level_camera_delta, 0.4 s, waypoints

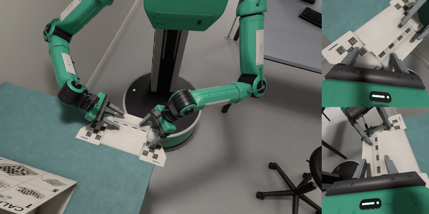R -95 849 474, 81 56 -18, -26 7 -96, 50. L 22 862 422, -58 78 -23, -37 0 93, 90. Camera 879, 7 84 54, 100 -9 0

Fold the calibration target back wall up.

R486442484501499501500 L500507499501500499501
